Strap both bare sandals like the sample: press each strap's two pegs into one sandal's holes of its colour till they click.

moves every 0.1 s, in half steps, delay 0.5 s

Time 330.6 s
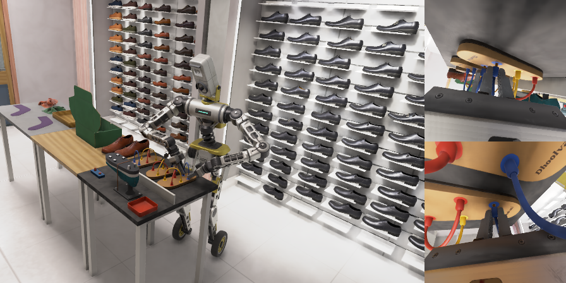C521 R474727691549585480537500593011e400684757 L482727681427562529463501407011e589670678

R497532501 L503530499e493508501
R497538501 L504536500e493510501
R497538501503500504500 L505538498
R495544502 L505542498
R495542502
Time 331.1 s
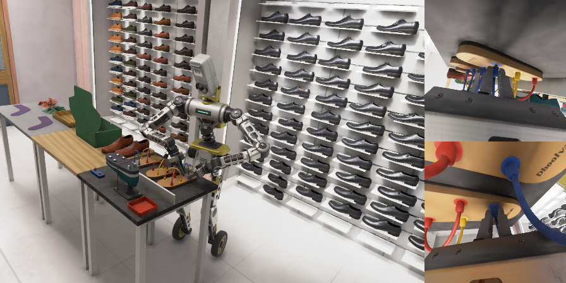C521 R474728691549585480537501593011e400684757 L482728681427562529463501407011e588670678

L505538498
hold
hold
R497518501 L503518499
R500504500504500505515 L500502500500500491515
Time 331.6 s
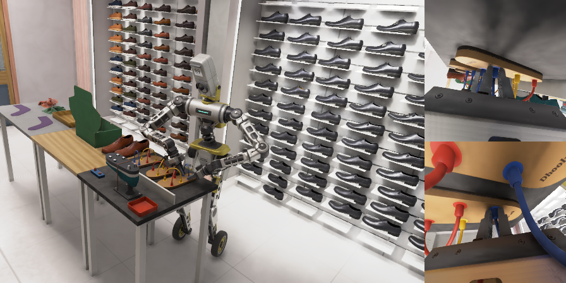C521 R474730691550584479537501593012e401685758 L482730681426560529463500407012e588671678

R500500500 L499500502
L498500499
R503498499
hold
R498498499 L503500499
R497494501 L505494498
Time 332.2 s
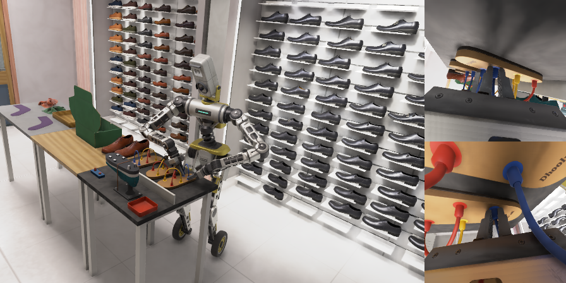C521 R474730691549585480537500593027e401685757 L482730681428562530463502407027e588671678

R492474503 L512476495
R488452505 L521458490
R486442506 L527448487
R486446506 L526452489
R492468503 L517470493
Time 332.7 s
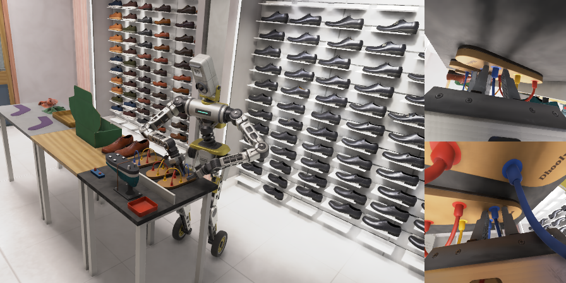C521 R474730691548585480537500593027e401685757 L482729681428563530463502407026e588670677

R497488501 L505490498
hold
hold
hold
hold
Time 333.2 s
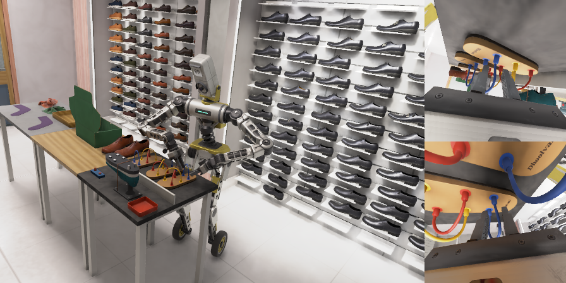C521 R471717692548585480537500593027e397680757 L488718679428563529463502407026e595663679

R500504500
hold
R502502501
hold
hold
hold
